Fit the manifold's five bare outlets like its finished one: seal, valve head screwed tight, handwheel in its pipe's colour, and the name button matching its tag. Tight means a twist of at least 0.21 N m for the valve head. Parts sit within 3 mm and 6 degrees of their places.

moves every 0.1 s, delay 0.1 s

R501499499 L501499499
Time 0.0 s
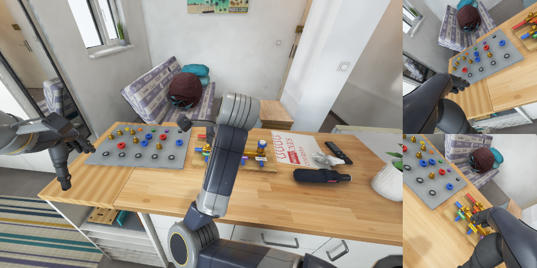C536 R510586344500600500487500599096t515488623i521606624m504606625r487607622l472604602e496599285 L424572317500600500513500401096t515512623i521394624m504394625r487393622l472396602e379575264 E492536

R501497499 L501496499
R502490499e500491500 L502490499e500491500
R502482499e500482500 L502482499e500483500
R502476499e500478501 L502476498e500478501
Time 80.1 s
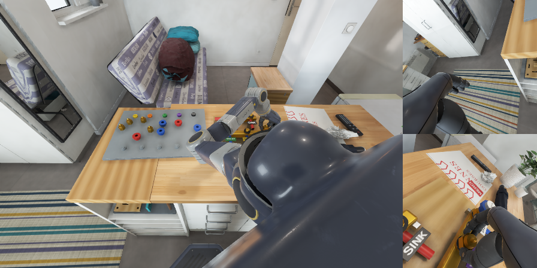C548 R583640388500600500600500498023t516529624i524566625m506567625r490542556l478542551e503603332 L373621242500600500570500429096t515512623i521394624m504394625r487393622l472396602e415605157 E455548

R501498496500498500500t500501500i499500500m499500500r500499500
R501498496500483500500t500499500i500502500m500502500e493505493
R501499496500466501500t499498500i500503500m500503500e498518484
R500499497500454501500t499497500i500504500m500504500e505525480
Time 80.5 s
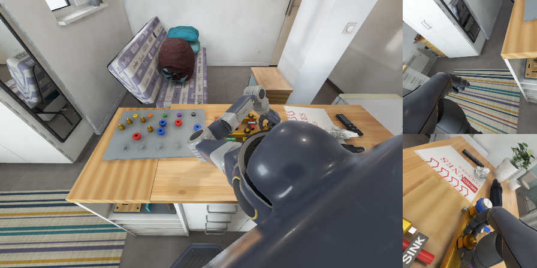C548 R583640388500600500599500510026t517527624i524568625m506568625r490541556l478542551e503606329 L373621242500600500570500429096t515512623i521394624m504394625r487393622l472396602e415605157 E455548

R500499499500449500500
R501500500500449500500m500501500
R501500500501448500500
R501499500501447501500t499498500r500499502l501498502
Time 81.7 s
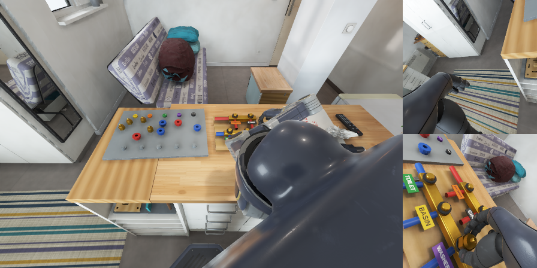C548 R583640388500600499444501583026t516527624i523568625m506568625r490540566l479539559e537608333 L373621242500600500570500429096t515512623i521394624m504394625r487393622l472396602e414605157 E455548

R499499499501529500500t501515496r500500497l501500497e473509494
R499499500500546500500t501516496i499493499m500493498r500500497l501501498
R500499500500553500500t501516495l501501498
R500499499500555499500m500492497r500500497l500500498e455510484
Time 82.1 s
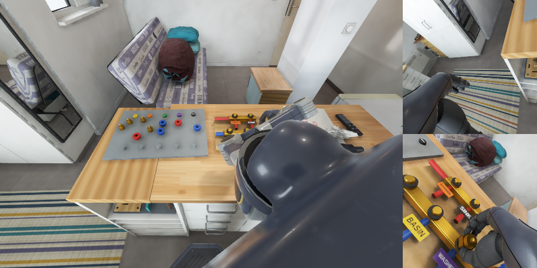C548 R582640388499600499491501600023t515528624i523566625m506567625r490540561l479540555e522613329 L373621243500600500570500429096t515512623i521394624m504394625r487393622l472396602e414605158 E455548

R501499499500554499500t502515496m500493498r500500497l500500498
R501499499500553499500t502512497i500495499l500500498
R501499499500552499500t502511497m500494498r500501498l500501498
R501499498500551499500t501510497
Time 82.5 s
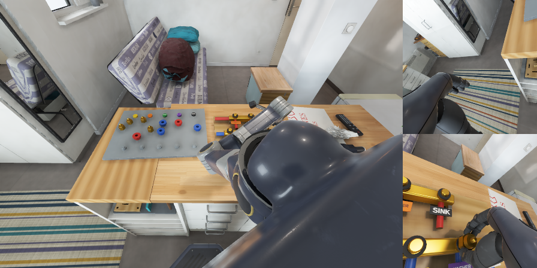C548 R583640388499600499566501575023t515529624i524566625m506567625r491540558l479540553e507612325 L373621242500600500570500429096t515512623i521394624m504394625r487393622l472396602e414605157 E455548

R501499498500550499500t501509498i499496499r499501499l500501499
R501499499500550500500t500508498m500495498r499501499l500501499
R501499498500544500500
R501499498499529499500r500501499
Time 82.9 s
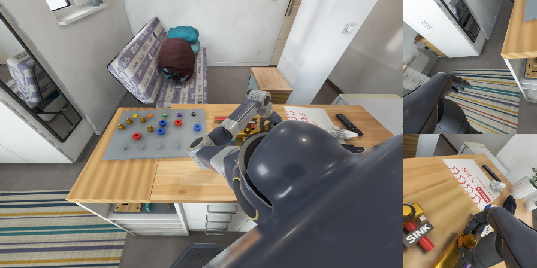C548 R583640388499600501600501510024t516529624i524567625m506567625r490541557l478541551e504605330 L373621242500600500570500429096t515512623i521394624m504394625r487393622l472396602e415605157 E455548

R501498498499515499500t500508498i499496499r500501499
R501498497500506500500t500510498i499495499r500502499
Rt500511497m499495498
Rt500512497i499494498m499494498
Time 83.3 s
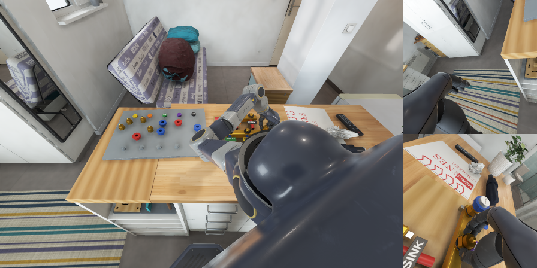C548 R583640387500600500599500489024t516528624i524567625m507567625r490543556l478542551e505604332 L373621242500600500570500429096t515512623i521394624m504394625r487393622l472396602e415605157 E455548

Rt500511497
R500499498m500495499
hold
hold
hold
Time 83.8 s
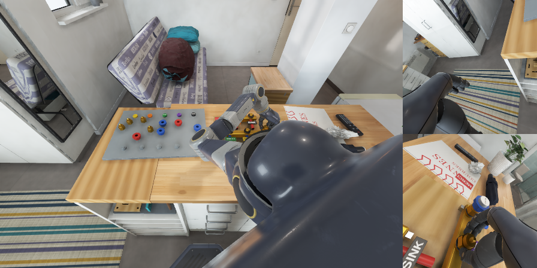C548 R583640388500600500599500489023t516528624i524567625m506567625r490543556l478542551e505604332 L373621242500600500570500429096t515512623i521394624m504394625r487393622l472396602e415605157 E455548

R501499498500494500500t500507498i499497499m500497499
R501499497500486500500t500502500i500499500m500499500
R500499497500471501500t500499500i500501500m500501500
R500499498500457501500t499498500i500502500m500503500
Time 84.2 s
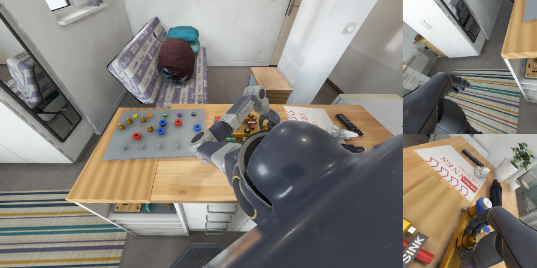C548 R583640387499600499599501512025t517527624i524568625m506567625r490543556l478542551e504607329 L373621242500600500570500429096t515512623i521394624m504394625r487393622l472396602e415605157 E455548

R500499499500451500500t499496500i500503500m500504500
R501499500501450500500i500503500m500504500
R501500500501449500500m500502500
R501500500501448500500t499498500i500501500r500499502l500499501
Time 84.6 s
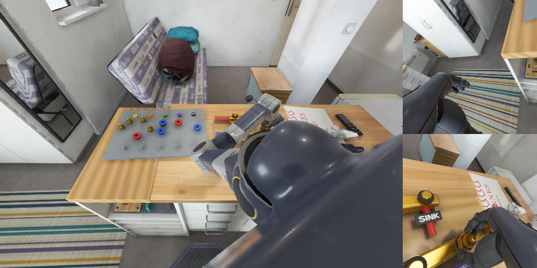C548 R583640388500600499564501577033t516524624i524572625m506571625r490543556l478542551e508613325 L373621242500600500570500429096t515512623i521394624m504394625r487393622l472396602e415605158 E455548

R501499499501447501500t499498500r500500504l501497503e533501511
R501499499500446501500r500499504l500498505
R501499500501445501500t499505500i500496500m500495500r500498508l501499507
R501500499501445501500
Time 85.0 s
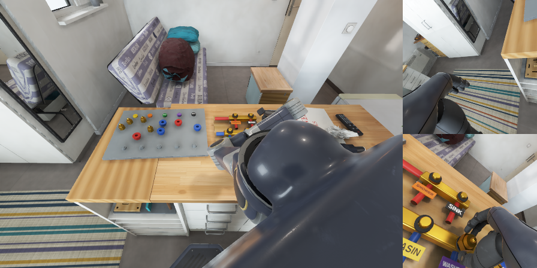C548 R583640388500600499487501599033t515523624i524571625m506570625r490542561l478539556e525612330 L373621242500600500570500429096t515512623i521394624m504394625r487393622l472396602e414605158 E455548

R501499499500455501500i500496500e538484513
R501499499500472501500t500503499i500499500m500499500
Rt501509497i499497499m500497498r500500499l500500499
R499499498500503501500t501514496i499495499m500494498r500500497l500500497
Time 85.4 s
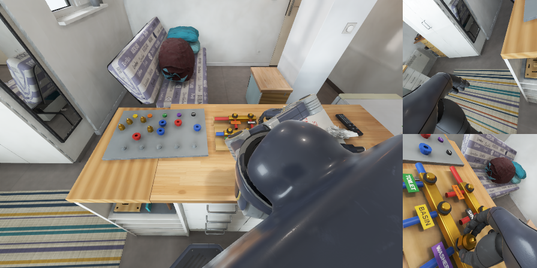C548 R583640388500600500445500583025t515527624i524567625m506567625r490540565l479539559e536607334 L373621242500600500570500429096t515512623i521394624m504394625r487393622l472396602e414605157 E455548

R499499499500520500500t500510497i499496499m500495498l501500497
R499499499500540500500t501511497i500496499m500494498r500500497
R499499499500552500500t501513497i500496499m500494498r500500497l501501498e455514486
R500499499500555499500t502515497i500495499m500493498l500500498
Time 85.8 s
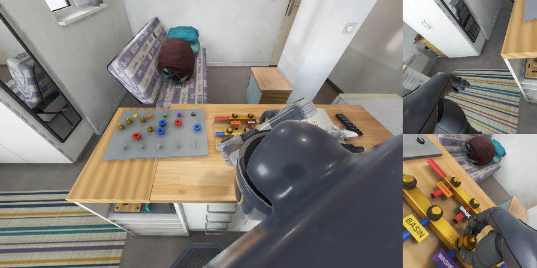C548 R582640388499600499493501600023t514528624i524566625m506566625r490540562l479539556e524612330 L373621242500600500570500429096t515512623i521394624m504394625r487393622l472396602e414605158 E455548

R500498499500555499500t503515496i499495499r500500497l500500498
R501499499500554500500t503516495i499493498m500491497l500500498e461500488
R501499499500553500500t503513496i499494498m500492497r500501497l500501498
R501499499500551499500t502511497l500501498
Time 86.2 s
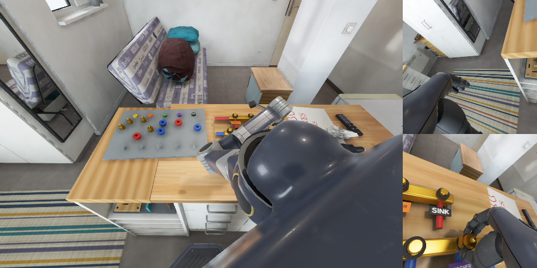C548 R583640388498600500568501573022t515529624i524566625m506567625r490540559l479540553e508612325 L373621242500600500570500429096t515512623i521394624m504394625r487393622l472396602e414605157 E455548

R501499499500550499500t502510498i499495499
R501499499500551499500t501511497r500501498l500501499
R501498499499549499500t501512497i499494499l500501499
R501498498499535499500t501511497r499501499
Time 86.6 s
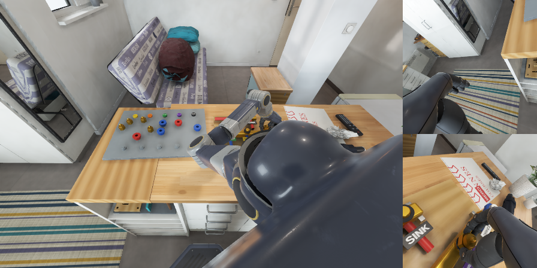C548 R583640388499600500600501508023t516529624i524567625m506567625r490542556l478541551e504605330 L373621242500600500570500429096t515512623i521394624m504394625r487393622l472396602e415605157 E455548

R501498498500519499500t501508498i499496499m500495498
R501498498500504499500t500503500i500499500m500498500r500500501
R501498498500490500500t500499500i500501500m500501500r501500500
R500499498500472500500t500499500i500503500m500503500
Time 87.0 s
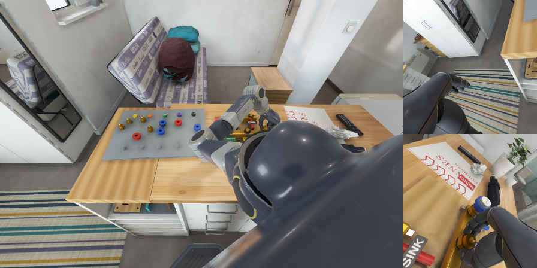C548 R583640387500600500600500499025t516527625i524567625m506567625r490542557l478541551e504605331 L373621242500600500570500429096t515512623i521394624m504394625r487393622l472396602e415605157 E455548

R500499498500457500500t499497500i500504500m500504500e494514485
R500499499500451500500i500504500m500504500
R501500499500450500500m500502500
R501500499500450500500t500497500i500501500r499499502l500499502
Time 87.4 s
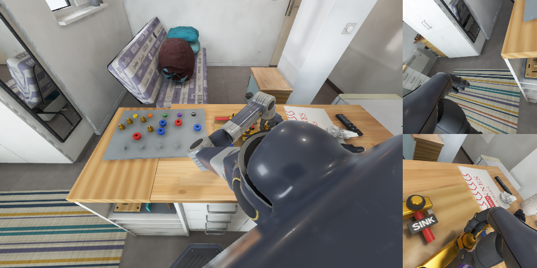C548 R583640388500600499577501563032t516525625i524572625m506571625r491542556l478541551e505611326 L373621242500600500570500429096t515512623i521394624m504394625r487393622l472396602e415605158 E455548

R501500500500449501500r500497503l500499503
R501500500501447501500t500498500r500499506l501497504
R501500499501446501500l501499505e541496514
R501500499500445501500t499505500i500495500m500495500r499501506l501499506
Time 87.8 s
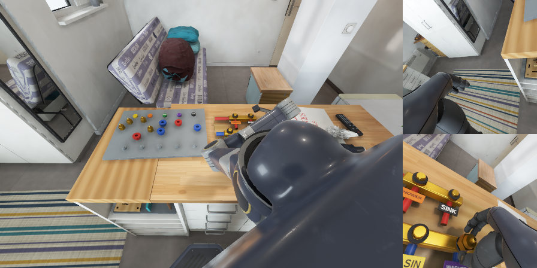C548 R583640388500600499509500600034t516523624i524572625m506571625r491540562l479539555e519612329 L373621242500600500570500429096t515512623i521394624m504394625r487393622l472396602e414605158 E455548

R500500499500445501500l500500504
R500500498500454501500i500495500m500495500
R501499498500471501500t500503499i499499500m500500499r500500501
Rt501509498i499498499m500497499r500500499l500501498
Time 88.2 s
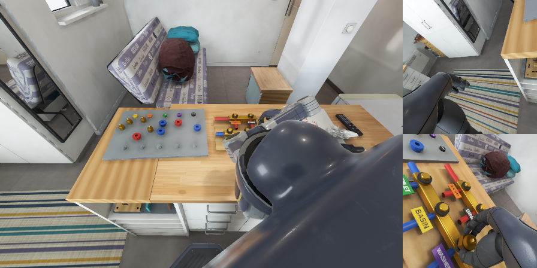C548 R583640388501600500446501584026t515526625i524567625m506567625r490541566l479539559e536608333 L373621242500600500570500429096t515512623i521394624m504394625r487393622l472396602e414605157 E455548

R500499498500503501500t501514496i499495499m500494498r500500497l501500497e496499502
R499499499500521501500t500510498i499496499m500495499l501500497e480505498
R499499499500540500500t500510498i499495499m500494498r500500497l501501497
R499499499500551499500t501512497i499495499m499493498r500500497l501501498
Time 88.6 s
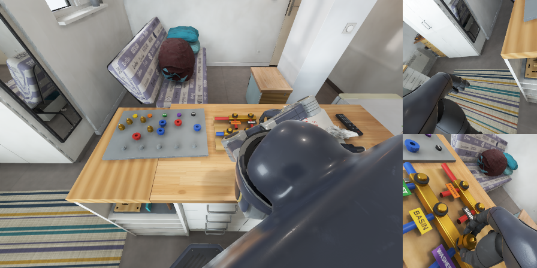C548 R582640388500600500473500596024t514528624i523566625m507567625r490540562l479539556e528610332 L373621242500600500570500429096t515512623i521394624m504394625r487393622l472396602e414605158 E455548

R500499499500555500500t502513497l500500498e453510484
R501499499500555500500t503514496i500494498m499492497r500500497l500500498
R501499499500554499500t503512497i500495499m500493498l500500498
R501499498500553499500t503509498i500496499m500495498r500501497l500501498
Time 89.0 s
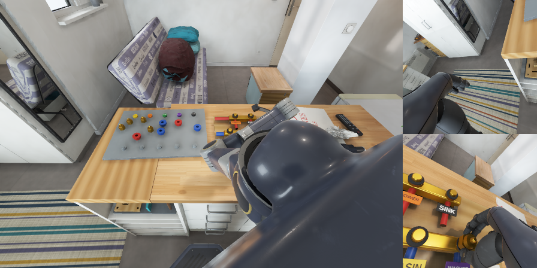C548 R583640388499600500552501585023t514529624i524566625m506567625r490540559l479540553e510613326 L373621242500600500570500429096t515512623i521394624m504394625r487393622l472396602e414605157 E455548

R501499498500551499500t502508498m500494498l500501498
R501499499500550499500t501506499i499497499m500495499r500501498
R501499499499550500500t500505499r500501499l500501499
R501499499499548500500i499496499r500502499
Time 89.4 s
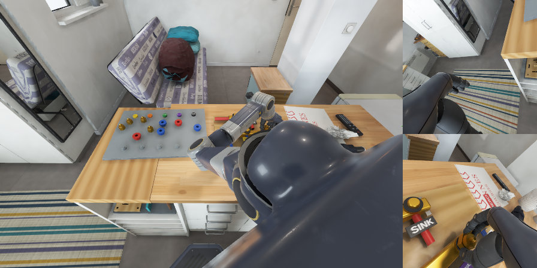C548 R583640388499600500597501525023t515529624i524567625m506567625r490541557l478541551e503607328 L373621242500600500570500429096t515512623i521394624m504394625r487393622l472396602e415605157 E455548

R501499498500535499500t500505499r500501500l500500501
R501499498500519499500t500503499i499497499m500497499
R501499498500504500500t500502500i500499500m500499500r500499500l501500500e499496503
R500499498500490500500t500500499i500501500m500501500l500500499e495502497
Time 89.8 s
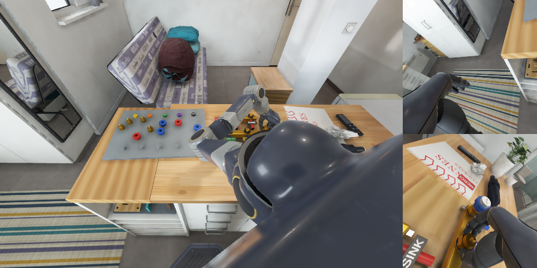C548 R583640387500600500600500493024t515527624i524566625m506567625r490542557l478541552e504603332 L373621242500600500570500429096t515512623i521394624m504394625r487393622l472396602e414605157 E455548

R500499498500472500500t500499500i500503500m500503500e496515486
R500499498500457500500t500497500i500504500m500504500e503525479
R500499499500451500500t500496500i500504500m500505500
R501499500500450500500t500497500i500503500m500503500
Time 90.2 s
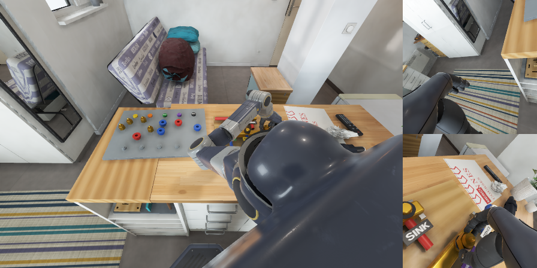C548 R583640387499600499588501547031t516525624i524571625m506571626r490542557l478541551e504611326 L373621242500600500570500429096t515512623i521394624m504394625r487393622l472396602e415605158 E455548

R501500500501449500500t500497500i500501500r500499502l501500501
R501500500501448501500r500499504l500499503
R501499500501447501500
R501500500501446501500r500499506l501498505
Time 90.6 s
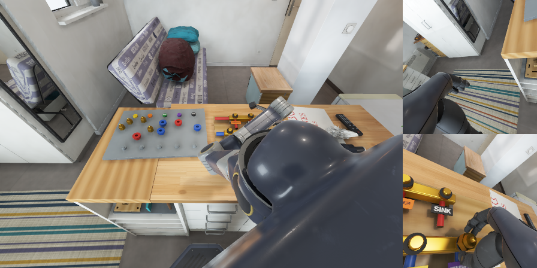C548 R583640388500600499529501596035t515522624i524572625m506572626r490541560l478540554e516614326 L373621242500600500570500429096t515512623i521394624m504394625r487393622l472396602e414605158 E455548

R501500499501445501500t500505500i499495500m500495500r500500506l501499506e543489517
R501499499500445501500
R500498499501455501500i500495500m500495500
R501499499501472501500t500503499i500499499m500498499
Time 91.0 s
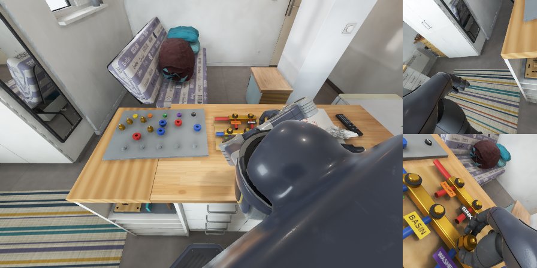C548 R583640387500600500453500588027t516526624i523567625m506568626r490541566l479539559e534609332 L373621242500600500570500429096t515512623i521394624m504394625r487393622l472396602e414605157 E455548

R500499499500486501500t500509498i500496499m500496498r500500498l500500498
R500499499500495501500t501515496i499494498m500493497r500500497
R500499499t500516496i499493499m500493498l501500497
R500498499500500500500t500513496i499495499r500500497l501501497
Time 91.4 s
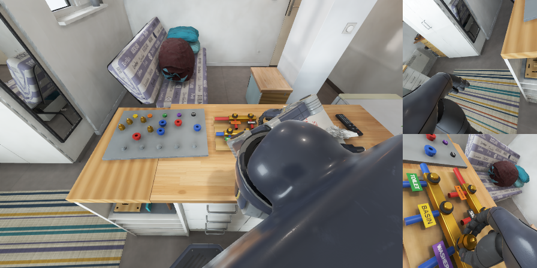C548 R583640388500600500442500582023t516528624i524566625m506567625r490541563l479539557e538608333 L373621242500600500570500429096t515512623i521394624m504394625r487393622l472396602e414605158 E455548

Rt500510497i499496499m500495498r500500497
R500499499500503500500m500495498l500500498
R500499499500509500500r499500497l500500498
R500499499500522500500l500500498
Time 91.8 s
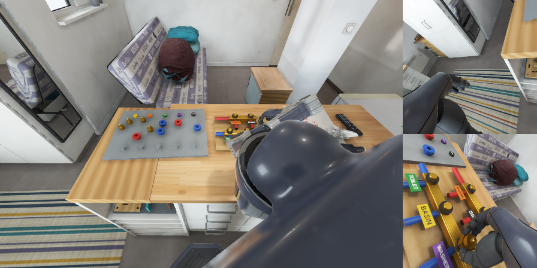C548 R583640387500600500447500585023t516528624i523565625m506567625r490540560l479540554e536609333 L373621242500600500570500429096t515512623i521394624m504394625r487393622l472396602e414605157 E455548

R500499499500539500500e465512491
R500499499500551499500r500501498l500501498
R500499499500554499500t500511497r500501498
R501499499500554500500t501513497i500495499m500494498e458506485
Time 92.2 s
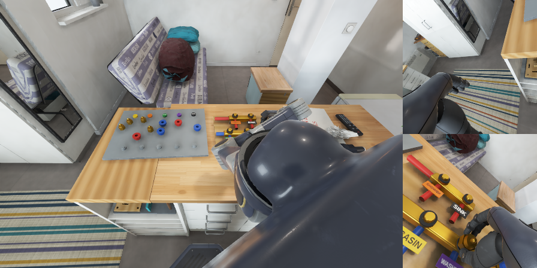C548 R583641388500600500515500599023t515528624i523565625m506567625r490541557l478541552e520614327 L373621242500600500570500429096t515512623i521394624m504394625r487393622l472396602e414605157 E455548

R501499498500553500500t502514497i500494499m500492498r500501499l500501499
R501499498500552499500t502515496
R501499498499551499500t502514496i499493498m500491497r500501499
R501499498499550499500t501511497i499494498m500493497r500501499
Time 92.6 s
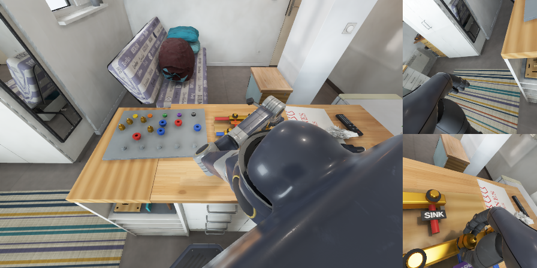C548 R583641388499600500581501559023t516529624i524566625m507568625r490542556l478542551e506612324 L373621242500600500570500429096t515512623i521394624m504394625r487393622l472396602e415605157 E455548

R501499498499550500500t500508498i499496499m499494498
R501499498499547500500t500507498
R501499498499535499500
R501498498500519499500t500506499i499496499m500496499
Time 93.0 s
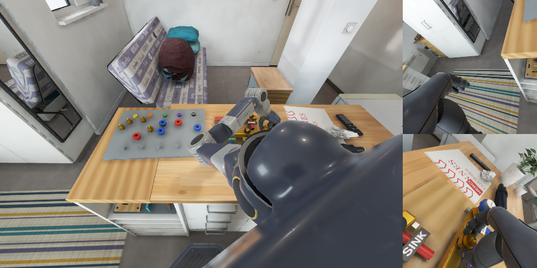C548 R583641388500600500600500497023t516528624i524566625m506567625r490543556l478542551e504605330 L373621242500600500570500429096t515512623i521394624m504394625r487393622l472396602e415605157 E455548

R501498498500503500500t500502500i500499500m500499500
R501498498500489501500t501500500i500501500m500502500
R500499498500472501500t500499500i500503500m500503500
R500500498500457500500t499498500i500504500m500505500e494514484
